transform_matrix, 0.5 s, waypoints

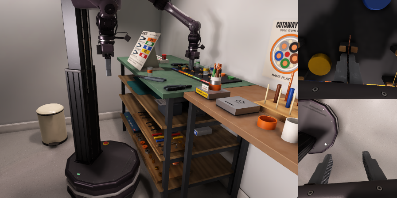R 225 -288 980, 0 0 -100, 49 -87 0, 52. L 530 400 883, 0 0 -100, 62 -78 0, 1. Base. Camera 639 -1094 1187, -25 90 -35, 96 28 2
right matrix: 0.873 0.488 -0.004 0.225 0.488 -0.873 0.001 -0.288 -0.003 -0.003 -1.000 0.980; gripper: 0.052
left matrix: 0.782 0.624 -0.003 0.530 0.624 -0.782 -0.002 0.400 -0.004 0.000 -1.000 0.883; gripper: 0.001
base: 0.000 0.000 0.000

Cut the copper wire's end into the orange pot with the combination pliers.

right matrix: 0.802 0.597 0.003 0.236 0.597 -0.802 -0.003 -0.275 0.000 0.004 -1.000 0.978; gripper: 0.012
left matrix: 0.784 0.621 -0.003 0.529 0.621 -0.784 -0.001 0.399 -0.003 -0.001 -1.000 0.915; gripper: 0.000
